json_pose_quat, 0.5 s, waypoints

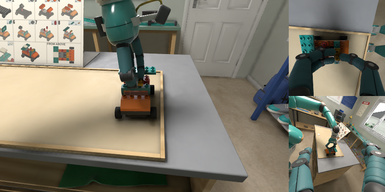R 290 -242 407, 45 86 -23, 84 -33 43, 126, tips 0 -75 146, 12 74 147, -12 74 147. L 455 49 89, 0 -18 -98, -100 -3 0, 9, tips 0 14 130, 12 -11 130, -12 -12 130. Base. Head 5 35. Camera 195 8 239, 81 7 -58, 9 -100 0
{"right": {"position": [0.290, -0.242, 0.407], "rotation": [0.191, -0.563, -0.547, -0.589], "gripper": 0.126, "thumb": [0.000, -0.075, 0.146], "index": [0.012, 0.074, 0.147], "middle": [-0.012, 0.074, 0.147]}, "left": {"position": [0.455, 0.049, 0.089], "rotation": [0.065, 0.714, -0.694, 0.063], "gripper": 0.009, "thumb": [0.000, 0.014, 0.130], "index": [0.012, -0.011, 0.130], "middle": [-0.012, -0.012, 0.130]}, "base": [0.000, 0.000, 0.000], "head": [0.090, 0.619]}

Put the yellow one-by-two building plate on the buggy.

{"left": {"position": [0.455, 0.051, 0.087], "rotation": [0.067, 0.714, -0.694, 0.072], "gripper": 0.006, "thumb": [0.000, 0.013, 0.129], "middle": [-0.012, -0.011, 0.130]}}
